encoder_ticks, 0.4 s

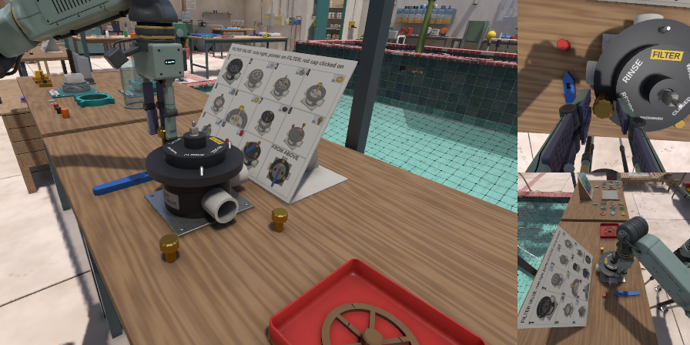R joints -72 109 62 111 61 108 128, 605 79 142, -1 0 -100, 6 -100 0, 34. Torso joints 569. Camera 395 -466 331, 56 69 -45, 79 -62 3
1228,3289,2748,3306,2736,3279,3506,34,569

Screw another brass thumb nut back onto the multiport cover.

1227,3296,2742,3301,2730,3283,3497,37,569
